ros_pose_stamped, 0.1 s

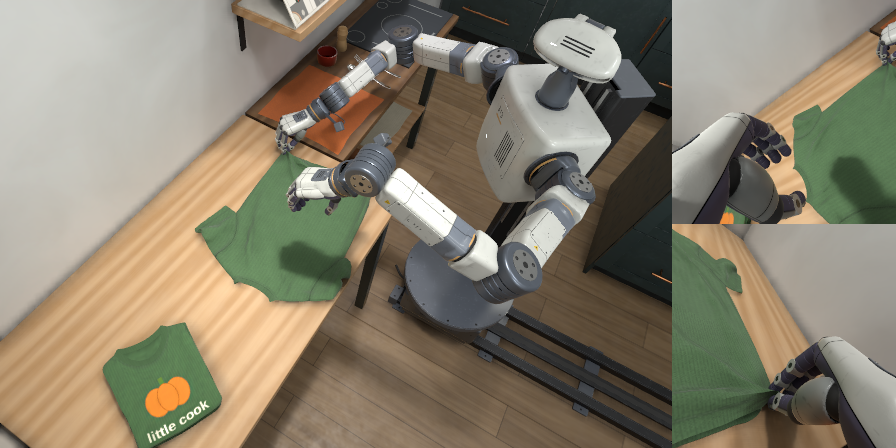R 684 -227 828, 33 9 -94, 90 25 34, 0, tips 17 41 126, 24 54 126, 6 50 127, -13 47 122, -27 48 109. L 646 209 1120, 2 -1 -100, -80 60 -2, 42, tips 15 -19 124, 21 -75 126, 4 -75 126, -12 -76 122, -28 -77 109. Base. Camera 741 790 1917, -13 -55 -83, -99 14 7
right_pose: {position: {x: 0.6844, y: -0.2272, z: 0.8277}, orientation: {x: 0.596, y: 0.784, z: 0.138, w: 0.106}}
right_gripper: {position: 0.0000}
right_thumb: {thumb_x: 0.0173, thumb_y: 0.0406, thumb_z: 0.1255}
right_index: {index_x: 0.0238, index_y: 0.0539, index_z: 0.1263}
right_middle: {middle_x: 0.0057, middle_y: 0.0504, middle_z: 0.1267}
right_ring: {ring_x: -0.0126, ring_y: 0.0468, ring_z: 0.1220}
right_little: {little_x: -0.0271, little_y: 0.0484, little_z: 0.1092}
left_pose: {position: {x: 0.6464, y: 0.2094, z: 1.1202}, orientation: {x: -0.448, y: 0.894, z: -0.009, w: 0.004}}
left_gripper: {position: 0.0417}
left_thumb: {thumb_x: 0.0153, thumb_y: -0.0186, thumb_z: 0.1243}
left_index: {index_x: 0.0212, index_y: -0.0753, index_z: 0.1255}
left_middle: {middle_x: 0.0042, middle_y: -0.0753, middle_z: 0.1255}
left_ring: {ring_x: -0.0123, ring_y: -0.0757, ring_z: 0.1219}
left_little: {little_x: -0.0276, little_y: -0.0773, little_z: 0.1090}
base: {forward: 0.0000, left: 0.0000, turn_left: 0.000}

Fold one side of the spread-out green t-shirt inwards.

right_pose: {position: {x: 0.6842, y: -0.2274, z: 0.8280}, orientation: {x: 0.596, y: 0.784, z: 0.138, w: 0.106}}
right_thumb: {thumb_x: 0.0183, thumb_y: 0.0749, thumb_z: 0.1091}
right_index: {index_x: 0.0192, index_y: 0.0353, index_z: 0.1175}
right_middle: {middle_x: 0.0051, middle_y: 0.0393, middle_z: 0.1208}
right_ring: {ring_x: -0.0126, ring_y: 0.0467, ring_z: 0.1221}
right_little: {little_x: -0.0275, little_y: 0.0492, little_z: 0.1091}
left_pose: {position: {x: 0.6609, y: 0.2228, z: 1.1292}, orientation: {x: -0.433, y: 0.902, z: 0.000, w: 0.001}}
left_gripper: {position: 0.0416}
left_thumb: {thumb_x: 0.0151, thumb_y: -0.0180, thumb_z: 0.1244}
left_middle: {middle_x: 0.0042, middle_y: -0.0756, middle_z: 0.1255}
left_little: {little_x: -0.0280, little_y: -0.0770, little_z: 0.1093}
